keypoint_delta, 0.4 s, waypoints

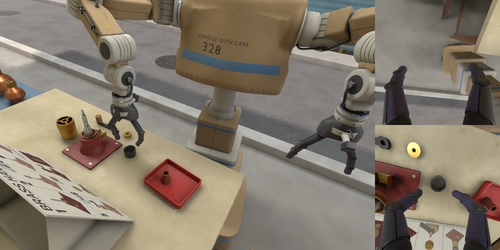R -176 494 541, -1 100 -3, 95 0 -32, 62, tips 0 -40 146, 0 39 147. L 392 413 396, 0 100 0, -94 0 33, 126, tips 0 75 146, 0 -74 147. Base. Camera 1368, 4 61 79, 100 -6 0

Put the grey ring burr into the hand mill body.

R502524497498501507506501504t500500500i500501500 L500500500 B500501500
